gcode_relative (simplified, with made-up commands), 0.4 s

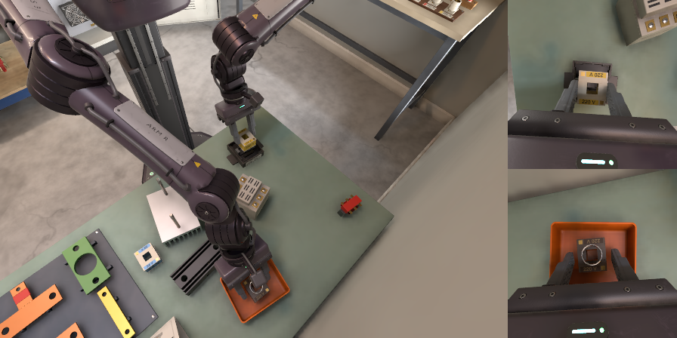R 741 -114 901, 47 1 -88, 2 -100 1, 58. L 405 89 945, 34 0 -94, 3 -100 1, 44. Base. Camera 782 -180 1568, -38 32 -87, 58 81 4

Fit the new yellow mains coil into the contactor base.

T1 G91 G1 X4.5 Y0.5 Z7.3
T2 G91 G1 X1.3 Y1.3 Z-16.2 A0.4 B-0.2 C0.6 S38.8
